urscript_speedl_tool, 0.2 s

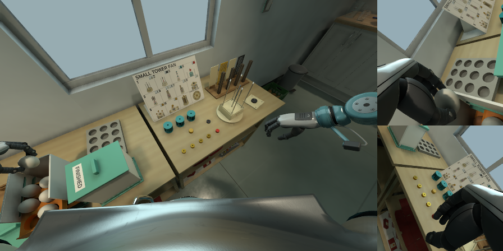R 336 421 249, -2 100 3, -89 -3 46, 25, tips 15 27 125, 21 67 125, 5 67 125. L -563 425 148, 1 100 9, -9 9 -99, 34, tips 15 -22 125, 21 -72 126, 4 -70 125. Base. Head -3 55. Camera 674, 0 82 58, 100 0 0

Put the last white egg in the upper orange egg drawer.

speedl(in_tool([0.000, 0.000, 0.000, 0.00, 0.00, 0.00]), a=5) # right
rq_move(187) # right
set_thumb([0.000, 0.000, 0.000]) # right
set_index([0.000, 0.000, 0.000]) # right
set_middle([0.000, 0.000, 0.000]) # right
speedl(in_tool([0.066, 0.228, 0.005, 0.03, 0.02, 0.25]), a=5) # left
rq_move(203) # left
set_thumb([0.000, 0.000, 0.000]) # left
set_index([0.000, 0.000, 0.000]) # left
set_middle([0.000, 0.000, 0.000]) # left
set_base([0.000, 0.000, 0.00])
set_head([0.00, 0.00])
